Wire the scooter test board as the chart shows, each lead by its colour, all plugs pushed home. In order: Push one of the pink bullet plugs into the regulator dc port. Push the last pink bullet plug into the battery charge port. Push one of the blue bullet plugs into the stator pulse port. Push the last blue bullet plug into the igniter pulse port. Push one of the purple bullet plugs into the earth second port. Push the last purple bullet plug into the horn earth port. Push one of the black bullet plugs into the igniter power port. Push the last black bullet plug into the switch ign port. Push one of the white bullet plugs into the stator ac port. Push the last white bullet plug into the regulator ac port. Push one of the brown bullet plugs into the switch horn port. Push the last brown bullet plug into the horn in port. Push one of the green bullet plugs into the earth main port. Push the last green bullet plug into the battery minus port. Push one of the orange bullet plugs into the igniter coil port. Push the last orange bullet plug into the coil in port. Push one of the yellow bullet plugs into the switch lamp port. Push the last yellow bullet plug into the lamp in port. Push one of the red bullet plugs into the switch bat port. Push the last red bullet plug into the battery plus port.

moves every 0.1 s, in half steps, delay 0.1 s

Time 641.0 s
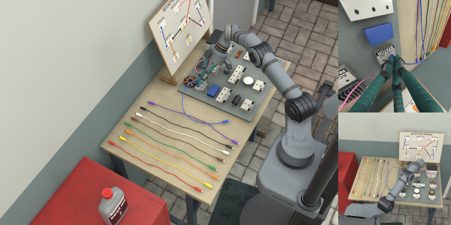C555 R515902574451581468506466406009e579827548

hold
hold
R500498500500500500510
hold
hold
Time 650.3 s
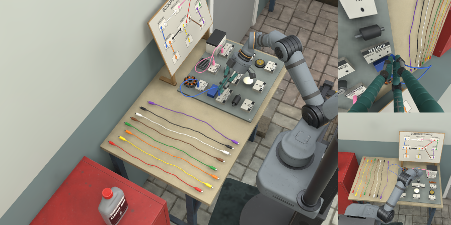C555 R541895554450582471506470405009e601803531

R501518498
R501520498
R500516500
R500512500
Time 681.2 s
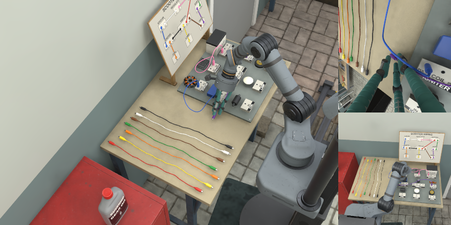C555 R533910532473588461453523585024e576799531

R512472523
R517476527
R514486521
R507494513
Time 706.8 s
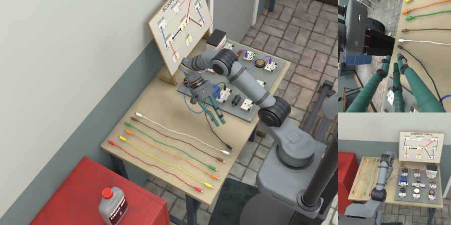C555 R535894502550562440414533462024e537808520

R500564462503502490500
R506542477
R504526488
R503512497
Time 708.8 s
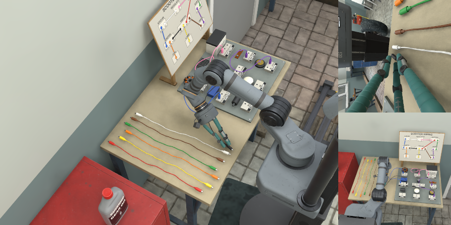C555 R542913488554558440416541464020e529820516

R497506497502500501491
hold
hold
hold
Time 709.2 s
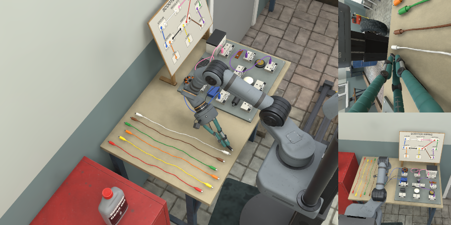C555 R542914488554559440416541464009e528820516

hold
R500488500
R500468503499500502500
R503440518498500506500
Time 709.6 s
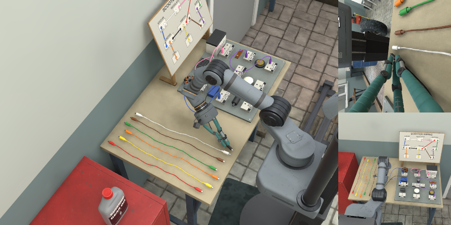C555 R542912488554559440416541464009e529819516

R507416539497498513500
R512404558494494526500
R515406571491488539500
R517414575491484549500
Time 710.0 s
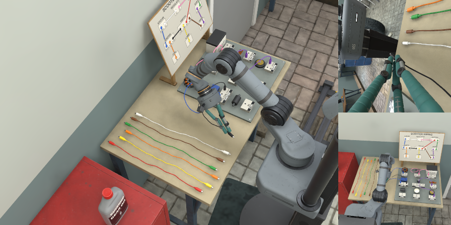C555 R543896495548564440412530462009e540804517

R517422575492482555500
R517432578495480557500
R516440582499478558500
R517448588502476558500
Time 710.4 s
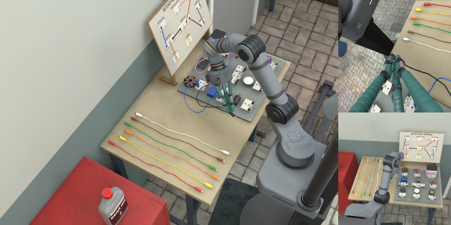C555 R547877514523579443416487448009e561789519

R516456592506474556500
R518466596509474556500
R517476601512474556500
R517488603517472555500
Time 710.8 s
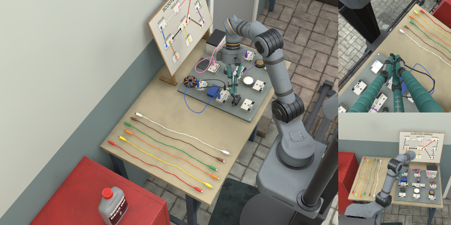C555 R551868535497586449440458432009e578785523

R517498603521472553500
R515506602524474553500
R514514604528474551500
R516524605531476548500
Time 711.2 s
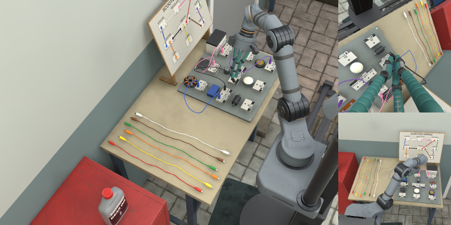C555 R555868557472587460475453416009e591788531

R514536601532478546500
R513564592530480539500
R510586580527486530500
R506588553519492518500
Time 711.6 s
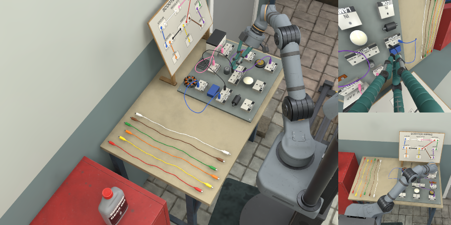C555 R557876575453583470501466406009e601798542

R501574527511498509500
R500554510
R500534503
R500518500
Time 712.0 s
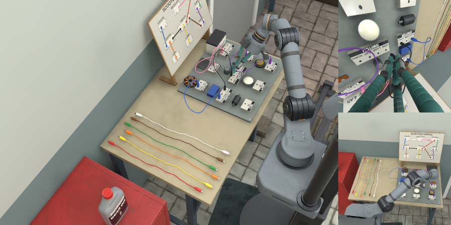C555 R558893583447581475508475404009e604807549

hold
hold
hold
hold
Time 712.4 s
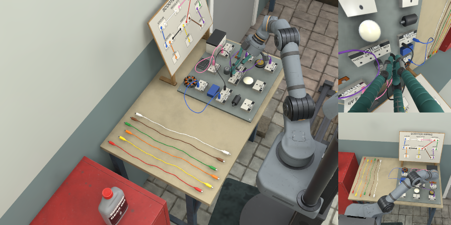C555 R558894583447581475507475403009e604808549

hold
hold
hold
hold
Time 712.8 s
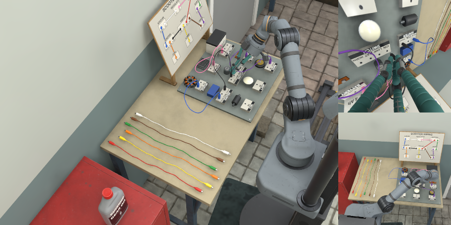C555 R558894583447581475507475403009e604808549

hold
hold
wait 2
R503508503499500504500
R505518504498500509500
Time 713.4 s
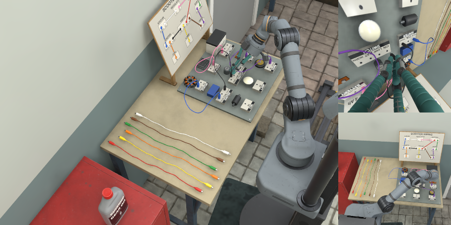C555 R558895583446581475507475403009e604808549

R505520504498500509500
R503518503
R500514500
R498512499500500500495
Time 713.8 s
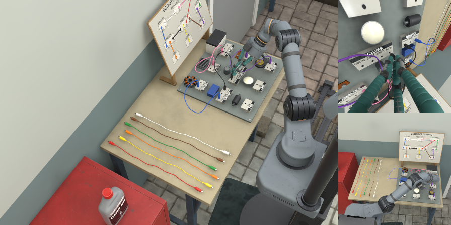C555 R559899583443578474508474404009e606812551

R500512500500500500495
R502514501500500500495
R502518501
R503524500
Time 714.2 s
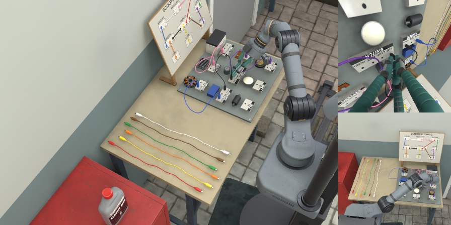C555 R559900583442577474509474404008e606813552

R504526501
R502524501
hold
R496504499
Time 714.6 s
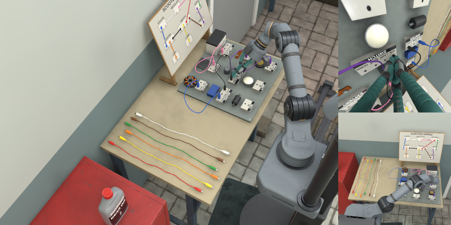C555 R560903584442577474508474404002e606815553

R497496497
R495490496
R494490498
hold
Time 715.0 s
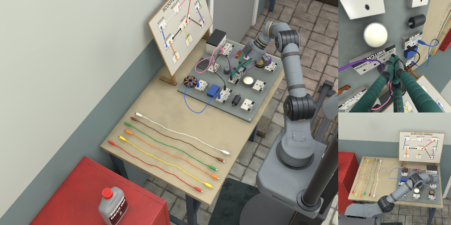C555 R559902583443578474508474404002e606814552

hold
R500500500
hold
hold
R507490503
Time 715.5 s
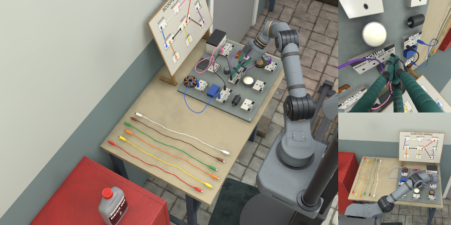C555 R559902583443578474509474404002e606814552

R517472508
R521442509
R515414504504498501522
R491394492513490503500e504442463
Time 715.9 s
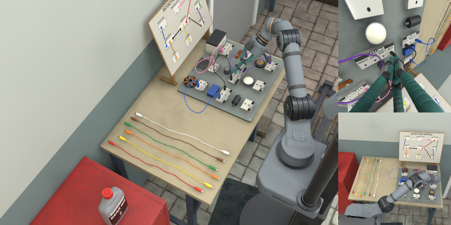C555 R561898584443578474508474404002e608811551

R462390480521484506500
R432410466532476508500
R410438456541470507500
R399464450545466508500
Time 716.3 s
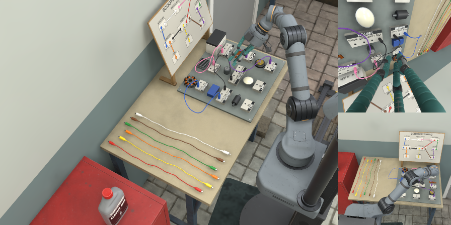C555 R557875582442579480517488402022e606796539

R399480450549464506500
R399490450550462505500
R398494448552462503500
R396496447551462500500
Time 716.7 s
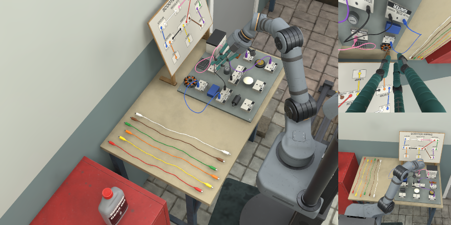C555 R535868571442581494542523412024e596784524

R397496446551462497500
R397500446552462496500
R399504447553460494500
R399512447552460493500
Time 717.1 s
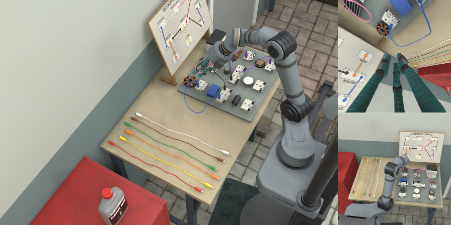C555 R509867558442581510567554449024e587780512

R399522447552462490500
R401532448551462487500
R402540449551462487500
R406550450552460490500
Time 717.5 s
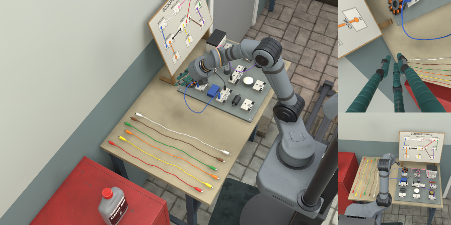C555 R487871547443578524580560494024e571780504

R412558453550460492500
R417570456546462494500
R417580456542466495500
R419586460534474499500
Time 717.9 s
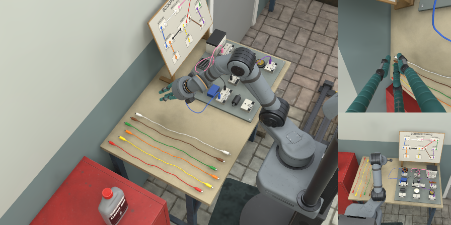C555 R467884536438571534578549540024e547785497

R422584466524482502500
R439574477514490501500
R459558490
R478540502
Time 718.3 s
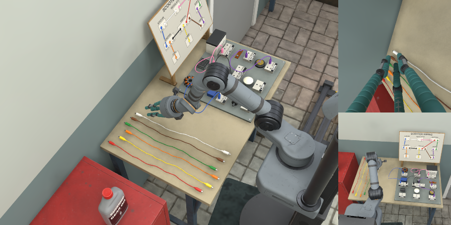C555 R450901528433564537570539560024e525800493

R489526507500500500500
R496514505
hold
hold
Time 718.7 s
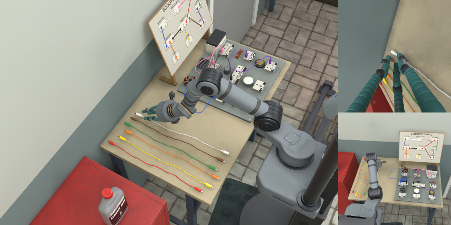C555 R447907528433564537570538561024e520806494

hold
R489506507
R477512515500502500500
R472518519
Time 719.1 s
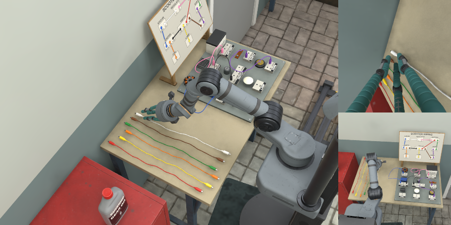C555 R445908529433564537570538560024e520807494

R475522516
R481518511
R491512505
R496508502500500500500
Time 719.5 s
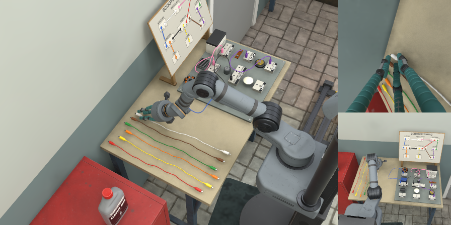C555 R441912533433564538570538560024e517812495

R500506500500500500497
R500506500
R500508500
hold
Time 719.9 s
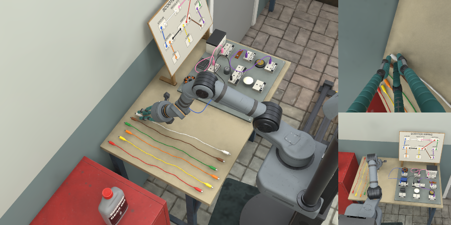C555 R440913532433564538570538560021e516814496

hold
R500508500498500499490
R500508500498500499490
R498508499500500500490
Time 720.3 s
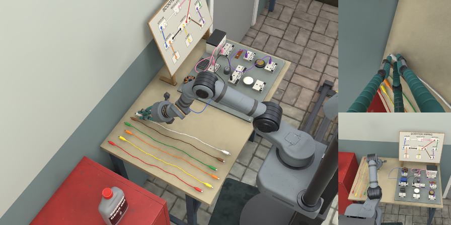C555 R441913533433564538571538560015e516814496

hold
hold
hold
R500502500
hold
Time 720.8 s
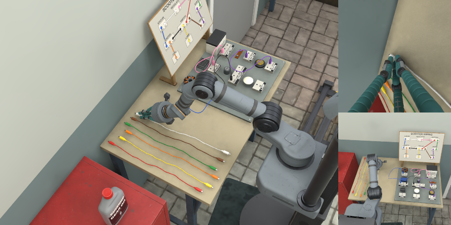C555 R440914533433564538570539560009e516814496

hold
R500488500
R502468501498500499500
R515438510496504499500
R532416521487512500500
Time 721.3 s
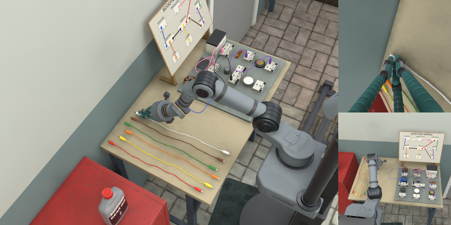C555 R440911533433564537570539560009e517811496

R548406533473524501500
R557408541462536503500
R560418543451542507500
R560428540443544510500
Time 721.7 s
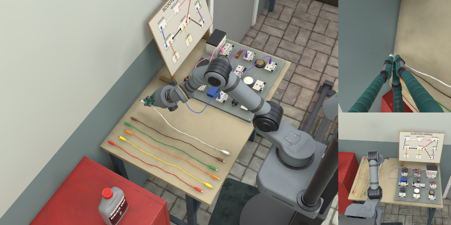C555 R450891539439570536578548539009e530795497

R565434544440544511500
R566438545439544512500
R569446545437544514500e569482542
R570454546439542512500e560488543
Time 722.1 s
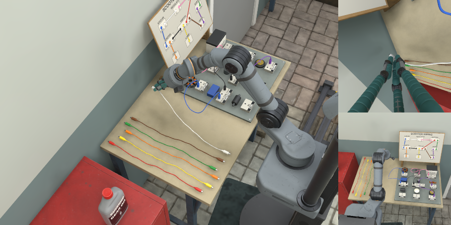C555 R464877548443579524578561487009e548786504

R574462549438542510500
R580472554437544505500
R584482555436544503500
R585494553436542500500
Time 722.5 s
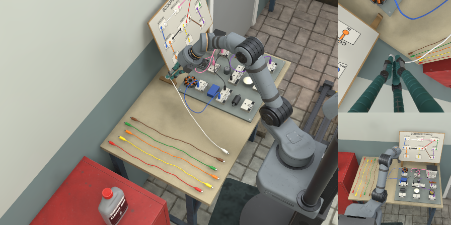C555 R481868558442581505562548438009e560785514

R584504552437540495500
R585512553438540494500
R584524552439540490500
R582538551440538488500
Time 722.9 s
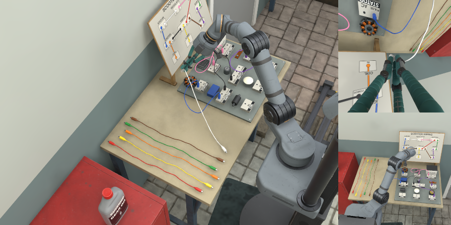C555 R497868568443581488541515410009e568793530

R575564545447534486500
R564586539456528488500
R541588525473516491500
R524576514488508496500
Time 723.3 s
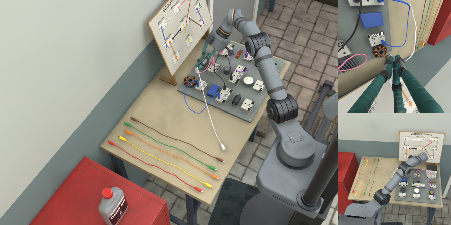C555 R515881579445577468512469406009e574813547

R507554503
R502534501
R499516502
hold
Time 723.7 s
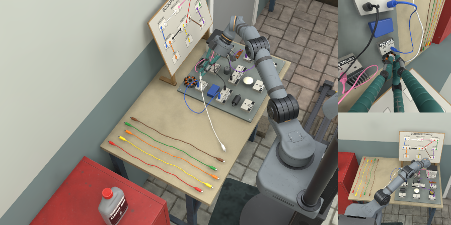C555 R518894580445576465508464407009e575823551

hold
hold
hold
hold
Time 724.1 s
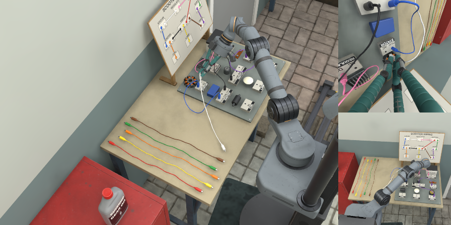C555 R518894581445576466508464407009e575822551

R503508500
R504516498
R504520498
R503518500
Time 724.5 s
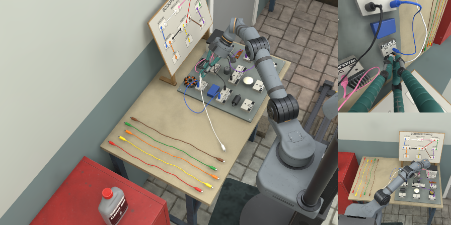C555 R519897580445576466508464407009e575823552

R503512500
R500510500498500499495
R500512500498500499495
R500514500500500500495
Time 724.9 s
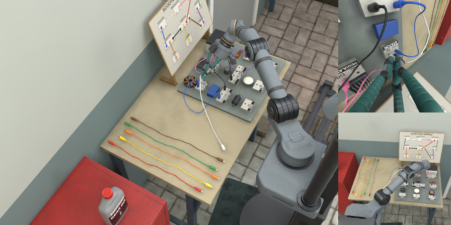C555 R519899580445576465508464407009e575825552

R502518501
R502524501
R502526501
R502526501
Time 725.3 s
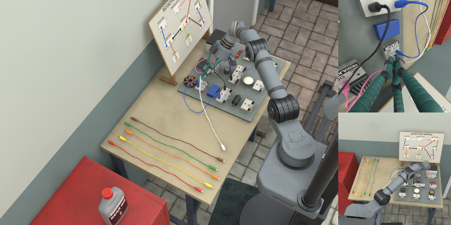C555 R520901580444575465508463407008e576826553

R502520501
R502518501
R502510501
R500502500
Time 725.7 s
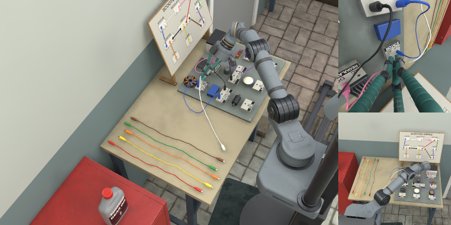C555 R519902580444575465508463407008e576827553

R500500500
hold
hold
R500500500500500500511
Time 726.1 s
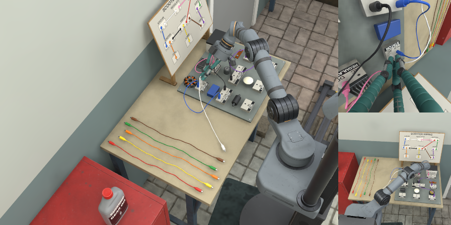C555 R519902580445576465508464407008e575826552

hold
hold
hold
hold
